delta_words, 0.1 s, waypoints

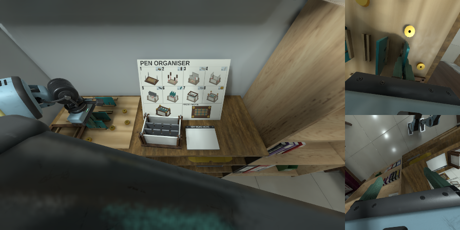R 366 182 56, 0 100 0, -97 0 26, 110. L -378 488 308, 0 100 -1, 1 -1 -100, 4. Base. Head 15 53. Camera 541, 0 80 60, 100 0 0

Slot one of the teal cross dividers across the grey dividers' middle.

R right 0 L up 31 tipaway 0 close 4 B500501500 E497500
